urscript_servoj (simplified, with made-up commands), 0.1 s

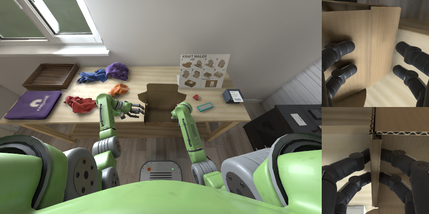R joints -13 -23 40 88 28 -103 -46, 481 -126 855, 34 0 -94, -1 100 0, 2, tips 19 -9 145, 18 10 146, -18 8 145, -18 -10 145. L joints 19 -8 51 49 96 -133 -51, 486 151 899, 1 -74 -67, -2 67 -74, 53, tips 19 34 147, 18 -35 146, -18 -34 146, -18 34 147. Torso joints 767. Base. Head 0 58. Camera 101 1 1599, 53 -1 -85, -1 -100 0
right: servoj([-0.2198, -0.4007, 0.6929, 1.5396, 0.4873, -1.7951, -0.8101])
right: rq_move(250)
right: set_thumb([0.019, -0.009, 0.145])
right: set_index([0.018, 0.010, 0.146])
right: set_middle([-0.018, 0.008, 0.145])
right: set_ring([-0.018, -0.010, 0.145])
left: servoj([0.3310, -0.1317, 0.8966, 0.8515, 1.6784, -2.3281, -0.8872])
left: rq_move(147)
left: set_thumb([0.019, 0.034, 0.147])
left: set_index([0.018, -0.035, 0.146])
left: set_middle([-0.018, -0.034, 0.146])
left: set_ring([-0.018, 0.034, 0.147])
set_torso([0.767])
set_base([0.000, 0.000, 0.0000])
set_head([-0.0082, 1.0123])

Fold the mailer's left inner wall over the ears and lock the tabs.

right: servoj([-0.2175, -0.4006, 0.6851, 1.5364, 0.4827, -1.7851, -0.8195])
right: rq_move(255)
right: set_thumb([0.018, 0.021, 0.127])
right: set_index([0.018, -0.033, 0.114])
right: set_middle([-0.018, -0.032, 0.114])
right: set_ring([-0.018, 0.032, 0.113])
left: servoj([0.3068, -0.1231, 0.8819, 0.8489, 1.6823, -2.3064, -0.9043])
left: rq_move(146)
left: set_index([0.018, -0.036, 0.146])
left: set_ring([-0.018, 0.035, 0.147])
set_base([0.000, 0.000, 0.0002])
